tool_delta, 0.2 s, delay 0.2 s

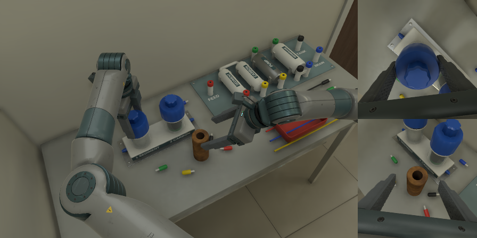R 36 732 480, -62 74 24, 37 0 93, 92. L -213 757 546, 0 100 0, 20 0 98, 84. Base. Camera 893, -7 80 59, 100 9 0

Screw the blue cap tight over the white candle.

R500500500 L499499501500500618490 B500500500
